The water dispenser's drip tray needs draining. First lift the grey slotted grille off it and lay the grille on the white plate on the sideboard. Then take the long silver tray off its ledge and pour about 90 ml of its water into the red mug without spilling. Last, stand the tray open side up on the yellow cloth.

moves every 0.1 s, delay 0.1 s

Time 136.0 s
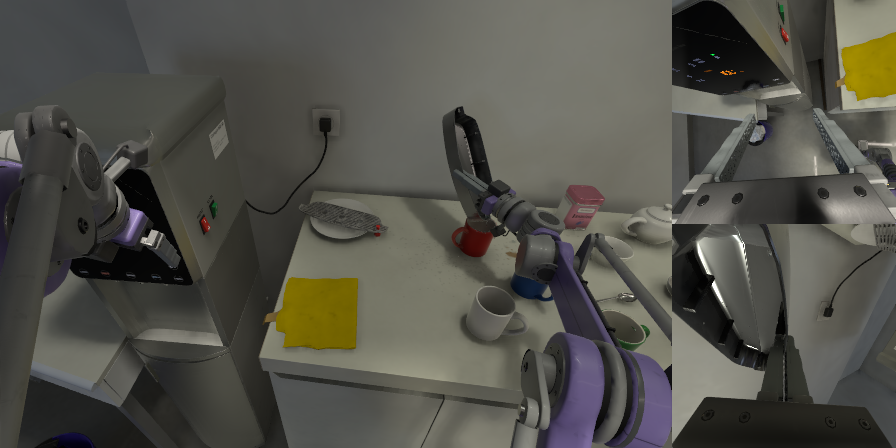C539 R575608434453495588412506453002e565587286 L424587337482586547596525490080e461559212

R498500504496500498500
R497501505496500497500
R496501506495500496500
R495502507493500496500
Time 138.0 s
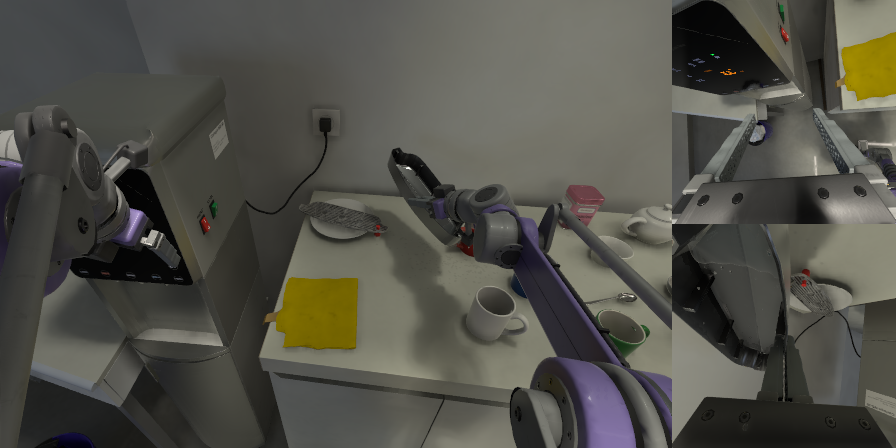C539 R540622414460549577414507450002e548568268 L424587337482586547596525490080e461559212

R471508474498500498500
R471509474497500498500
R472509475497500498500
R472508475497499499500
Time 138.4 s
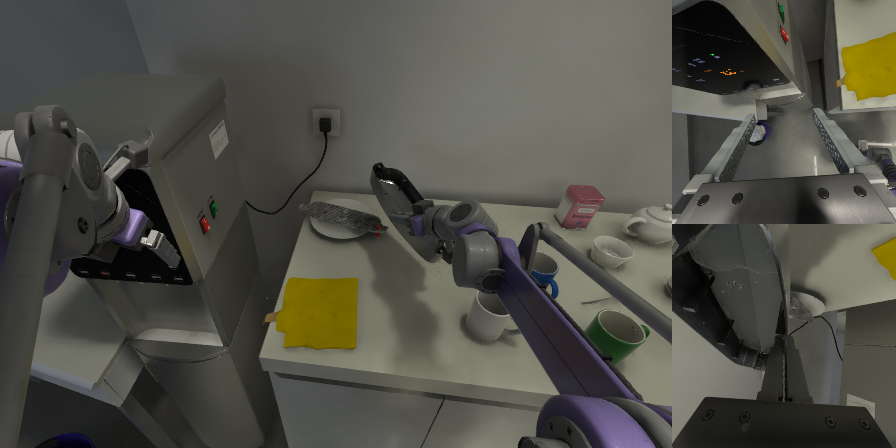C539 R529625404461553575414508450002e544563258 L424587337482586547596525490080e461559212

R471508474498499499500
R471509474498500498500
R471509475497500498500
R471508475497500499500
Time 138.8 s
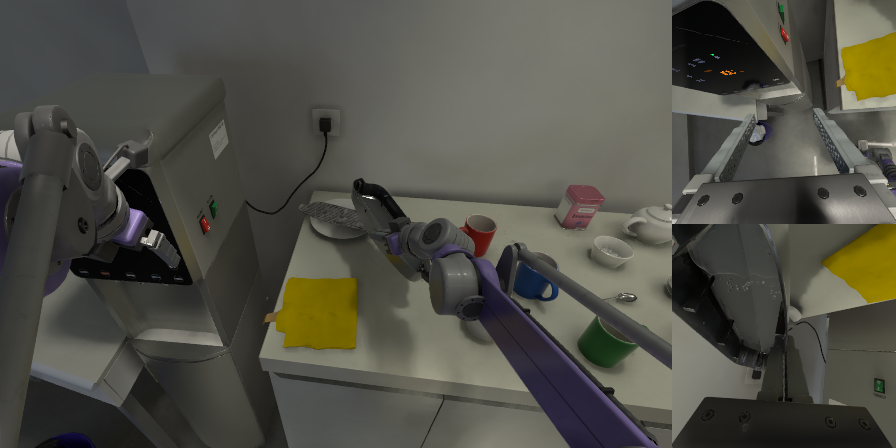C539 R516629393462557573414507450002e541560250 L424587337482586547596525490080e461559212

R472508474498500499500
R472508474498499498500
R471509474497499498500
R471509474497500499500
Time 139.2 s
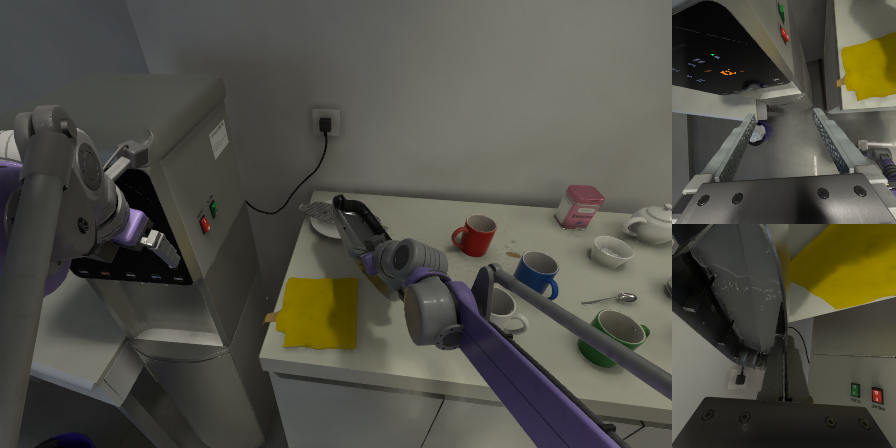C539 R502634380464561571414507449002e540558243 L424587337482586547596525490080e461559212

R472508475498500499500
R472508475498500498500
R473508475497500498500
R475508477
